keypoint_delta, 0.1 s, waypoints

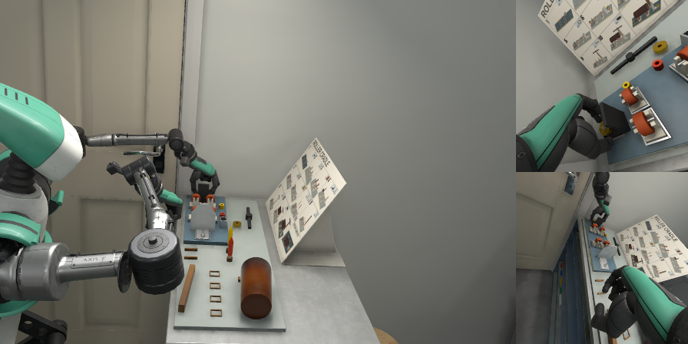R -193 665 1277, 0 100 0, 50 0 87, 11, tips 18 28 106, 17 66 108, 6 43 74, -9 40 66, -21 39 59. L -116 741 1714, -4 99 15, -97 0 -26, 34, tips 15 -22 124, 24 -72 126, 6 -72 125, -10 -41 63, -21 -40 57. Base. Camera 1648, 4 35 93, 99 -10 0

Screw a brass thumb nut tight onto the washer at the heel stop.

R501500499499500502499500502t500500500i500499500m500500500r500500500l500500500 L504499502493501484492501510t500500500i499500499m500500500r500500502l500500502
